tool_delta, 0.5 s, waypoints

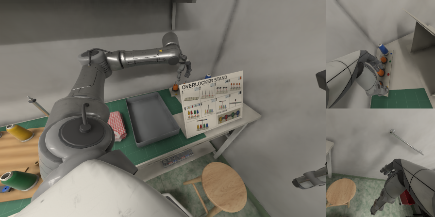R 310 231 46, 0 100 0, 99 0 -10, 104, tips 9 -10 133, 25 112 135, 7 113 135, -11 113 131. L 128 345 639, 2 100 0, -73 1 -69, 56, tips 13 -15 134, 26 -86 135, 7 -87 135, -11 -43 71. Base. Camera 553, 0 70 71, 100 0 0

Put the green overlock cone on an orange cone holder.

R500499500500500500500i500500500m500500500r500500500 L500501500500500500501t500500500i500499500m500500500r500500500 B452456659
